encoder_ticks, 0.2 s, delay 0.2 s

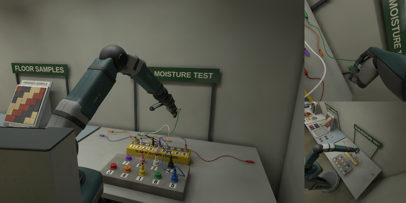R joints 29 38 88 -1 -34, 686 -356 229, 16 -48 -86, 98 -3 20, 2, tips 18 34 108, 18 57 109, 6 45 62. Torso joints 692. Base. Camera -420 -315 597, 96 9 -25, 9 -100 0
2379,2481,3044,2037,1662,2,18,34,108,18,57,109,6,45,62,692,0,0,2048

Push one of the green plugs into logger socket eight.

2423,2443,3181,1950,1483,0,21,59,89,24,33,89,6,45,62,692,0,0,2048
